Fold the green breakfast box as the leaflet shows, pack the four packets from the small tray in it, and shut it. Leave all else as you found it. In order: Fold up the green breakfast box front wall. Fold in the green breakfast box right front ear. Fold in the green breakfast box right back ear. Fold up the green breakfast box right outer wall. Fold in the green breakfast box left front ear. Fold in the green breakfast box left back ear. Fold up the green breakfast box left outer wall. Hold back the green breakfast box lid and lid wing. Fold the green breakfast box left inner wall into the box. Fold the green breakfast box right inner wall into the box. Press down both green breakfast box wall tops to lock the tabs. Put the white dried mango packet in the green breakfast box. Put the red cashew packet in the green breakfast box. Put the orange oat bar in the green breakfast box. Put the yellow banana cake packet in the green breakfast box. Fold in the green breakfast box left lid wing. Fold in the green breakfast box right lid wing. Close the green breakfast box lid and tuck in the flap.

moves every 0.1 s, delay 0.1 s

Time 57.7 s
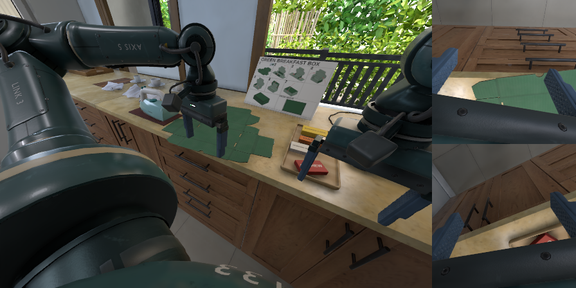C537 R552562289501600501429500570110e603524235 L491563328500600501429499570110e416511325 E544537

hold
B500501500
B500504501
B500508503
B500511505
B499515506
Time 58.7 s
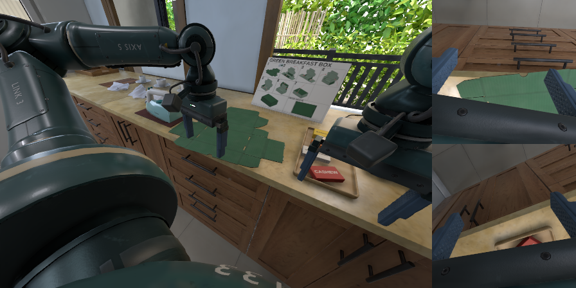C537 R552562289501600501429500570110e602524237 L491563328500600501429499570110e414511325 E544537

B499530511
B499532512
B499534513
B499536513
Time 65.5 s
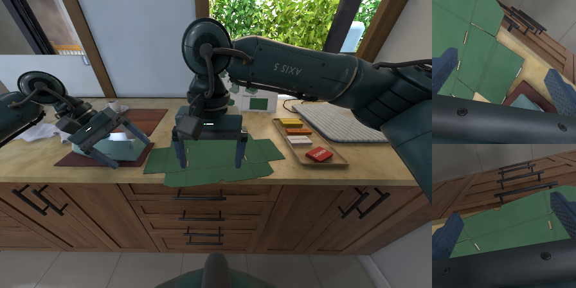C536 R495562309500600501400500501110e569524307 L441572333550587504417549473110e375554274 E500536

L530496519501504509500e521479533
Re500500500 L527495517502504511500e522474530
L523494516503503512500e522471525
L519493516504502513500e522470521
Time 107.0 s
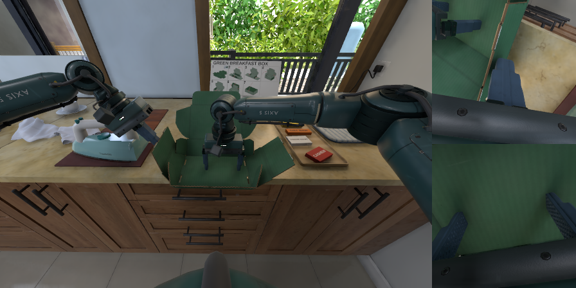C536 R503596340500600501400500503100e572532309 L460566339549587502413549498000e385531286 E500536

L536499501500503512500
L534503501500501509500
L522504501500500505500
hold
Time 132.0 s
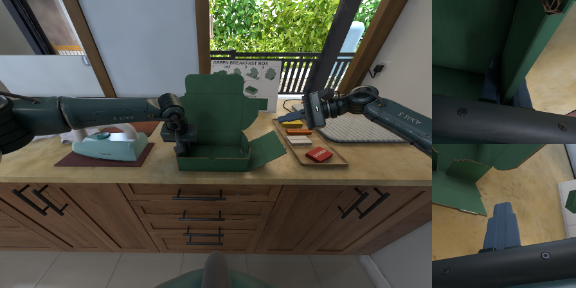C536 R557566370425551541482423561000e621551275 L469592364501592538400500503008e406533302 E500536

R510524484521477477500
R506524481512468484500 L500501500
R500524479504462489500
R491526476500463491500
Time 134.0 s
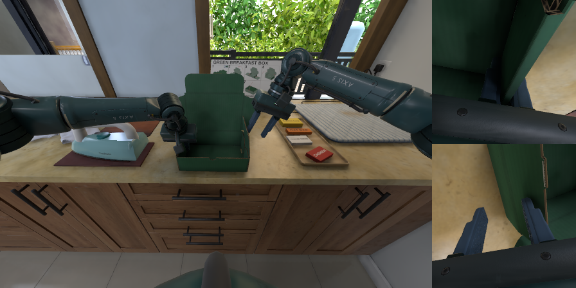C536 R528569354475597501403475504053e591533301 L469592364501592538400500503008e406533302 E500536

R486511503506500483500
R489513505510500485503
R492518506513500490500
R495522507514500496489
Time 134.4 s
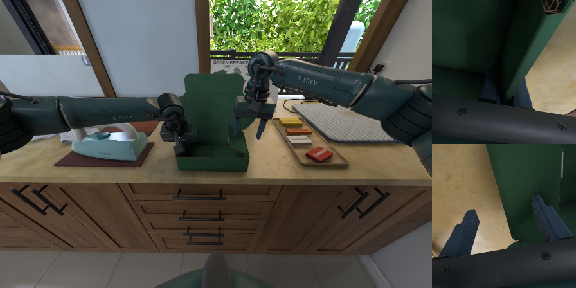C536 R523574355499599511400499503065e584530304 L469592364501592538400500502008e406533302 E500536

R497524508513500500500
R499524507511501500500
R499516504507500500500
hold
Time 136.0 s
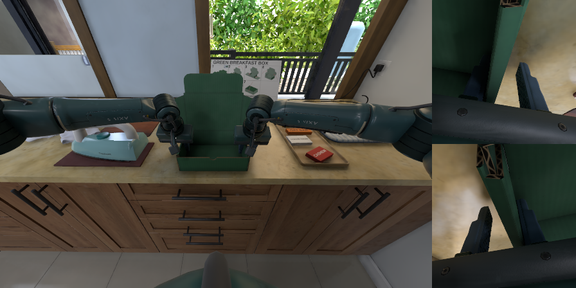C536 R527593360500593537400499502033e593537301 L466592363501593538400500503034e404533301 E500536

L496500501
hold
R503499501501501499500 L496500500501500501500
R504499501508501497500 L495499501508500503500
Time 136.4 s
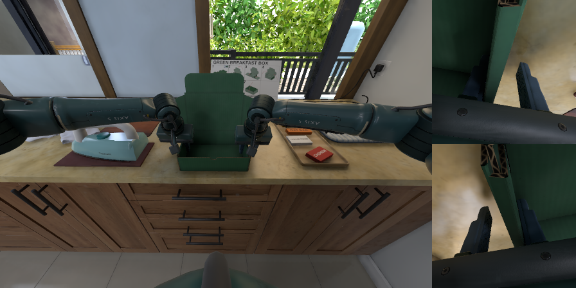C536 R527593360500593538400500502033e592537301 L466592363501592538400500503034e403533301 E500536

R505499501515501495500 L495499501515500504500
R506502500517501496500 L495502500517500503500
R505505501516500498500 L494506500515500502500
R505510501512500498500 L494510501512500502500
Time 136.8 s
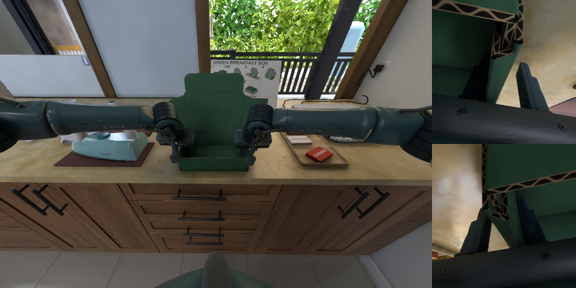C536 R527592360504583555400503502033e595537300 L466591363499583556400497503034e400533300 E500536

R505516501509501498500 L494517501509500502500
R505519500 L494520500
R505519499503500497500 L494520499503500503500
hold
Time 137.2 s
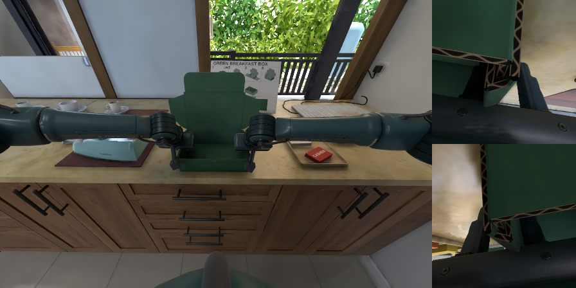C536 R527592361503578562400501503032e595538300 L466591364500578562400498503033e399534300 E500536

hold
hold
hold
hold
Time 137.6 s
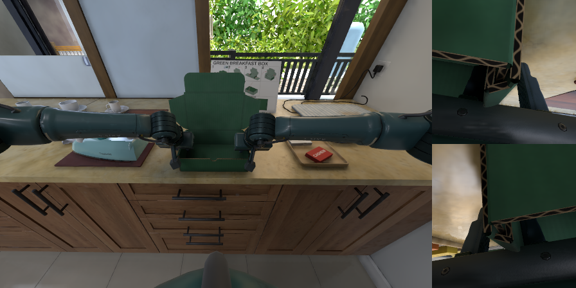C536 R527592361503579561400501503032e595538300 L466591364500579562400498503033e400534299 E500536

R498504498503500499500 L501505498502500501500
R491490495500500501500 L508491494499500499500
R490468483493500502500 L508470484494500499500
R496451469485500501539 L501454472488500501500e499470491
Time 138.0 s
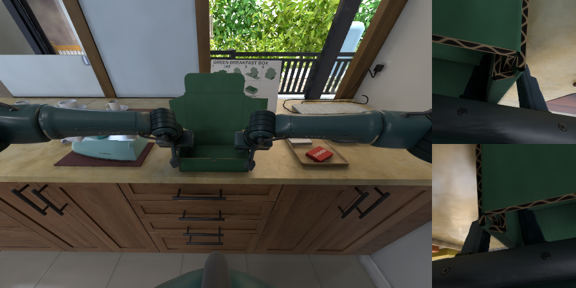C536 R525588358501582557400500503032e595534299 L468588361502582557400500503033e400530298 E500536

R511450461480500500500 L488453465482500501500
R526460461478501501500 L475462464479500501500
R543477466480509503500 L460477468480500501500
R560491472485520503500 L444490472482499502500
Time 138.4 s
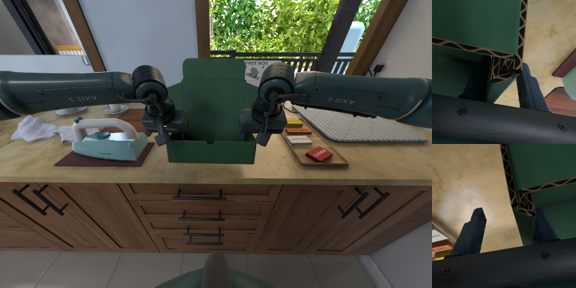C536 R530570342499595532400498504075e600527294 L463571346502594533400501504038e395522292 E500536

R578501480489533502500 L425499476482498503500
R494501504502497500500 L505502504502501499482
hold
hold
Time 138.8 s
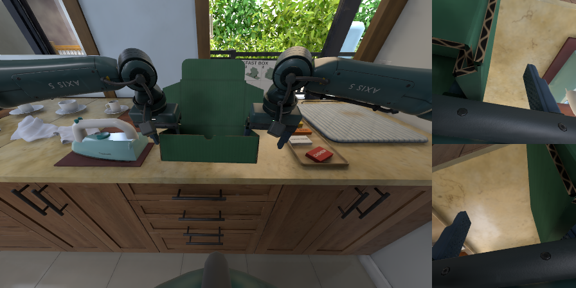C536 R531569338500596526400498506076e600527294 L463570343501596528400499505046e396522292 E500536

hold
L495500501
hold
R505502505501501501500 L495502505501500499500
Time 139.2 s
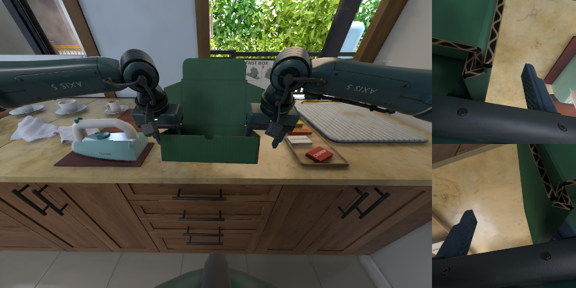C536 R531569338499596527400497506074e600527294 L463569343502596528400500505047e396522292 E500536

R506505512504501501500 L495504512504500499500
R506511521506502500500 L495510520507500499500
R507518529508502500500 L496518528509500500500
R507525532509501500500 L496524531509500499500
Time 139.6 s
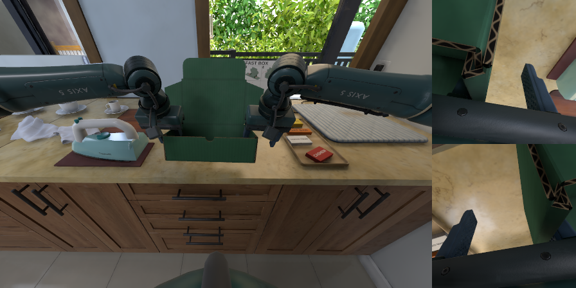C536 R531573346499594535400496506073e600529295 L463574350502593536400500505047e397524294 E500536

R507529531510501500500 L495528531509501499500
R506529526509502500500 L495529526509501499500e500513504
R507527521508502500500e502511501 L495528520509500499500
R507523514507501500500 L495523514507500499500
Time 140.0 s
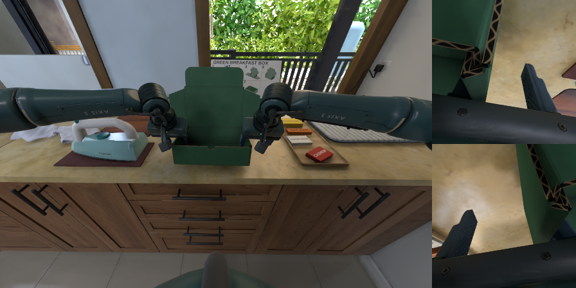C536 R531585356499589546400496506073e599535297 L464585361503588548400500505047e398530297 E500536

R506517508 L494517508505500500500
R506512505502501501500 L494512504
R506509503 L494509502
R502507503499501499483 L497507501498500500500
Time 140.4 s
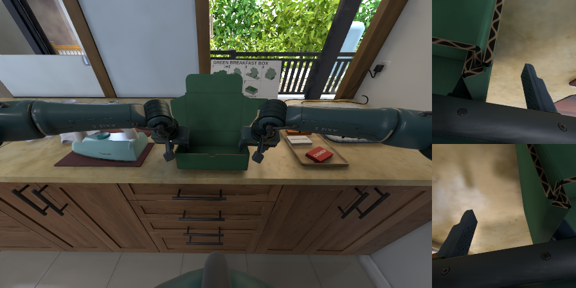C536 R531590359498586551400495505073e600538297 L464590363503585552400500505047e398532298 E500536

R494508505495500497500 L501505500493499500500
R488508506491500497464 L506503501490498500485
R484507505489500499500 L510503501489499500500
R485504503491500500500 L509503501491500500500
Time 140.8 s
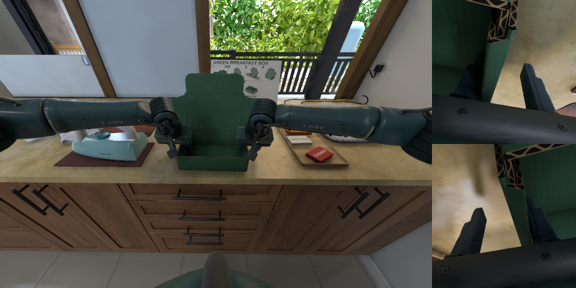C536 R526593360501591541400499505039e592538302 L466592363501591541400500503035e403533301 E500536

R492502501495500500500
hold
L500500500
hold
hold
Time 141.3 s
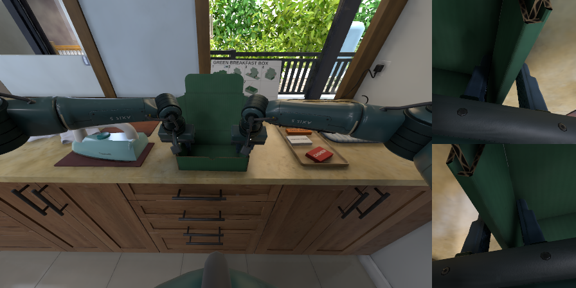C536 R524593361501593537400499505032e589538303 L467592363502593537400500503032e405533302 E500536

hold
R500499502511498496500 L500500502511500504500
R500497503521497491500 L500498503521500507500
R500494502524497490500 L500495501523501508500
R500493501520498492500 L500493500520502506500
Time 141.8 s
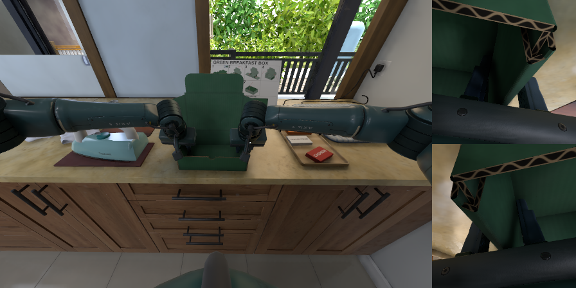C536 R524592362507583555400507502032e590536303 L467591364496583555400493503032e404531301 E500536

R501497499509499496500 L500496499510501504500
R502500499499500498500 L498500499500500502500
R506502500 L496501500497500501500
R509500500 L493500501
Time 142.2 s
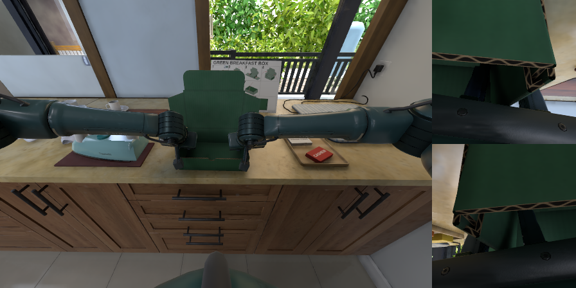C536 R525590361510577563401512502032e590535302 L467589364493577563401488503032e403530300 E500536

R510500500 L493500501
R508502500 L493502500
R507506501 L493506500
R506511501 L494510500
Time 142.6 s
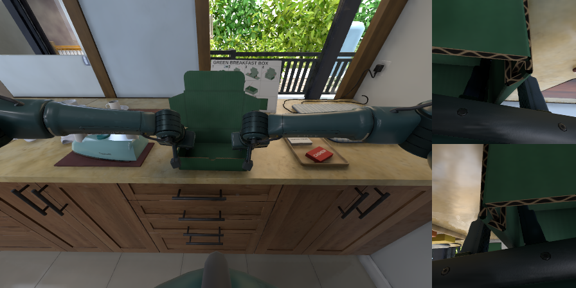C536 R527589361509577563401511501033e592535301 L466589364494577564401489504033e402530300 E500536

R506515501 L494515501
R506519500500501498500 L495518500500499502500
R505520500 L495519500
R505520500 L495519500
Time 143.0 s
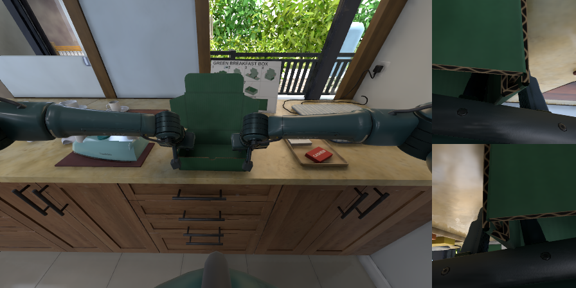C536 R527591362508577563400510501033e592537302 L466591365495578563401490504033e402532301 E500536

R504519499 L495518499
L495517499
hold
hold
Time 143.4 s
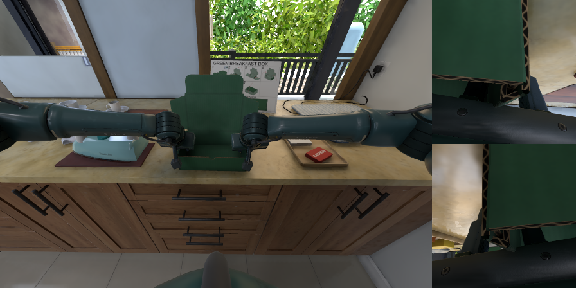C536 R526592362508578562400509501032e592537302 L466591365495578562401491504032e402532301 E500536

hold
hold
hold
hold
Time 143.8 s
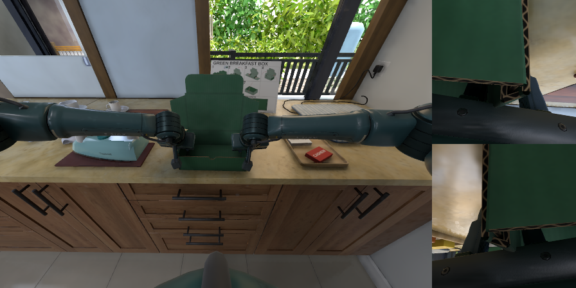C536 R526592362508578562400509502032e592537302 L466591365495578562401491504032e402532301 E500536

hold
hold
hold
hold
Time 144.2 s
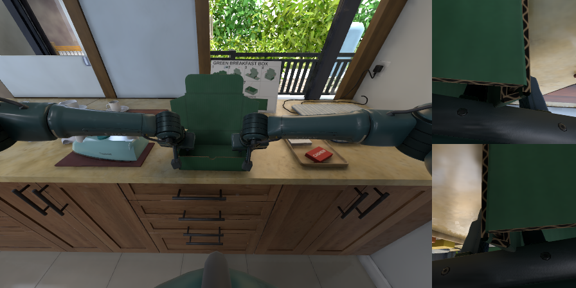C536 R526592362508578562400509502032e592537302 L466591365495578562401491504032e402532301 E500536

hold
hold
hold
hold
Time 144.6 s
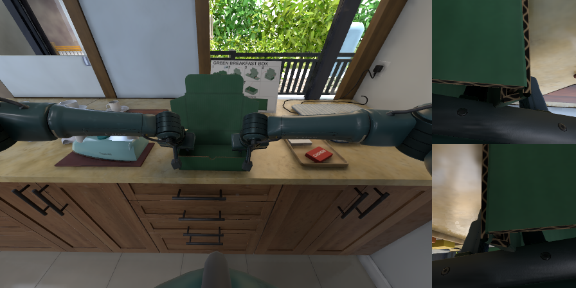C536 R526592362508578562400509502032e592537302 L466591365495578562401490504032e402532301 E500536

hold
hold
hold
hold
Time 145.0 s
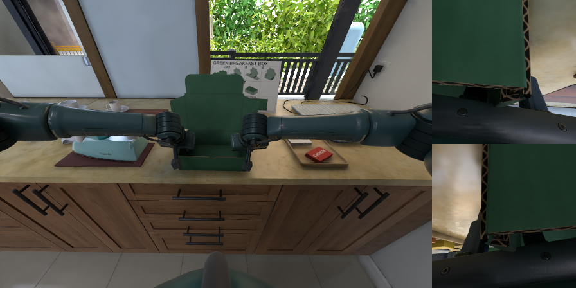C536 R526592362509578562400510502033e592537302 L466591365495578562401490504032e402532301 E500536

hold
hold
R504518499 L496517499
R504519499 L496518499
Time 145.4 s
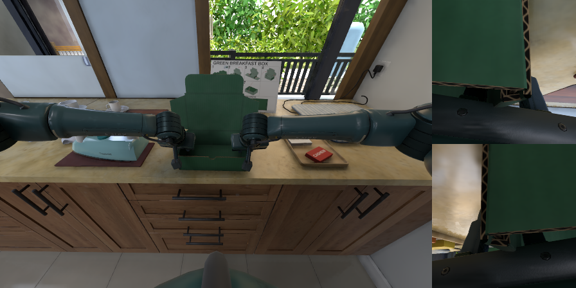C536 R526592362509578562400510502033e591537302 L466591365495578562401490504032e403532301 E500536

R503520499503500497500 L497520499
R503521499 L497520499
L497520499
hold
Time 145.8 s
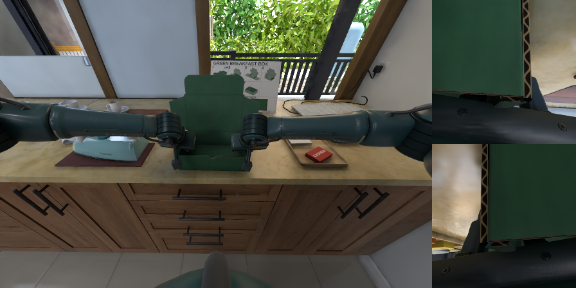C536 R526592363508578561400509502032e592537303 L466592365495578562401491504032e403532301 E500536

hold
hold
hold
hold
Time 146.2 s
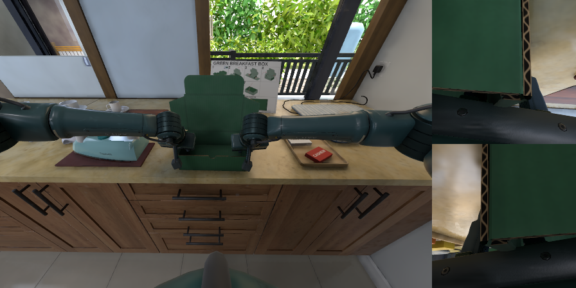C536 R526592363508579561400509502032e592537303 L466592365495579561401491504032e403532301 E500536

hold
R496505499502500503500 L504505498502499496500
R490489496499501509500 L510489495499499491500
R489466483494501508500 L510470485494499493500
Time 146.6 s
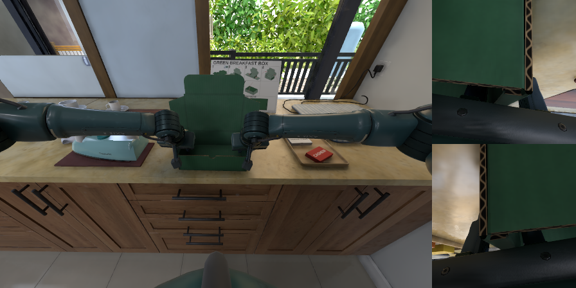C536 R524590360503581558400502502032e593536301 L468590363500581558400498503031e401532299 E500536

R497449469486501503539 L502455474488499498500
R511452461479500501500 L492456465483499500500
R526462461477501501500 L483465463481500500500e488479484
R543478466480509503500 L470477464483500500500
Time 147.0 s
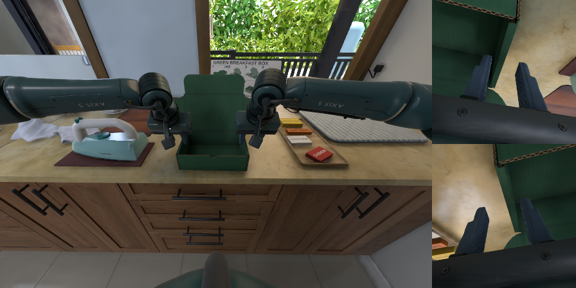C536 R529571346501594535400500503050e597527296 L465573350501592539400500503031e398523294 E500536

R556492471485519504500 L459488465485500500500
R561500476490529505500e538504467 L452497465486500501500
R561503480493536505500e536506465 L451500467487500501500
R559504481495539504500e532508465 L450500467487500500500
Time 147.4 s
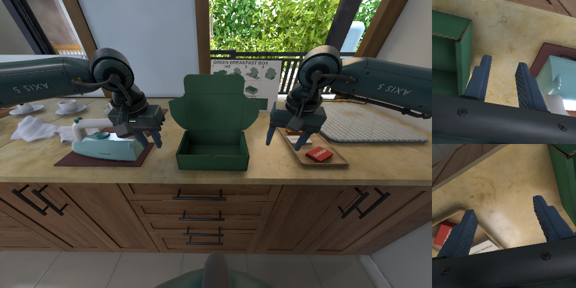C536 R554569335504598519409495542071e613529282 L446569335501598520400500503031e384524282 E500536

R556504482496539504500 L453501469488500500500
R555504483496539504500 L470501480492500500500
R555504483496539504500
R555505484497539504500
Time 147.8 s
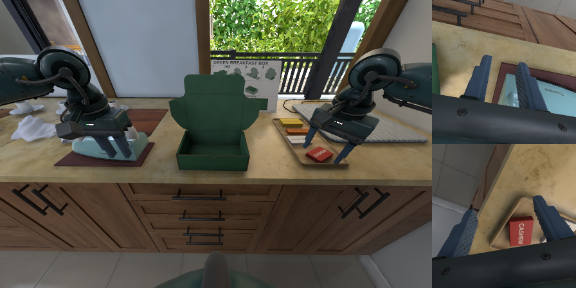C536 R578571328505599510448494585071e624534267 L433569326501600509400501503031e377528273 E500536

R555504484497539503500
R554504484497539503500
R554504484497539503500
R555504483497539504500 L500501500
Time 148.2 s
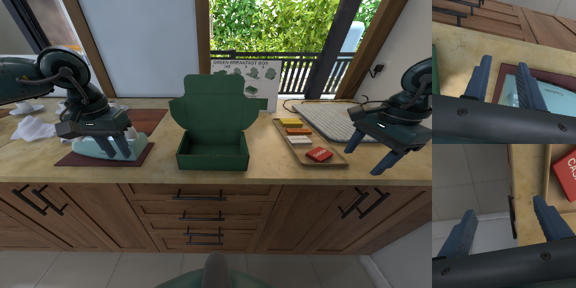C536 R601572321503600504505496600071e630540253 L433569327501600509400500503031e377528274 E500536

R551504484497536503500
R531503490498522502500
R510501497499508500500
hold
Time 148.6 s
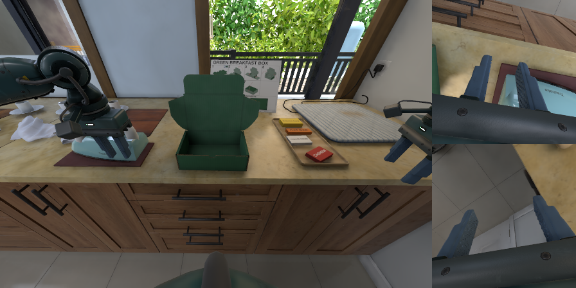C536 R616573316500600500539500592071e632543246 L433569327501600509400500503031e377528274 E500536

R499500501
B500500501
B502497508
B506493522
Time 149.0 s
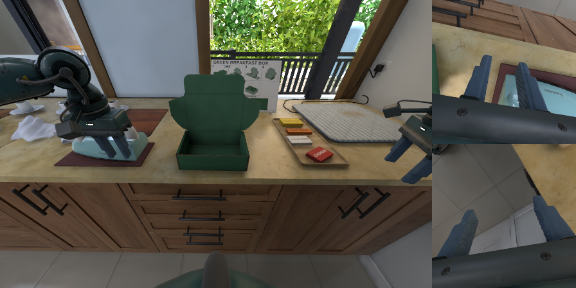C536 R616573317500600500539500592071e632542247 L433569327501600509400500503031e377528274 E500536

B512488539
B516484553
B519481562
B520480568
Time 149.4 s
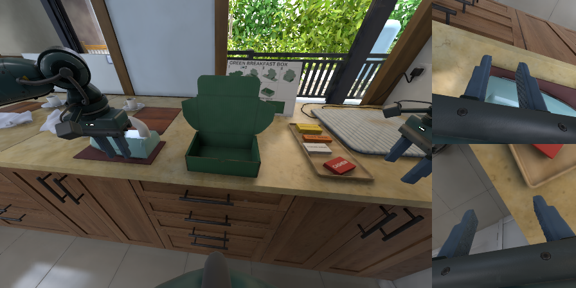C536 R615573317500600500539500592071e632542247 L433569327501600509400500503031e377528274 E500536

B521479570
B520480567
B518482560
B515486550
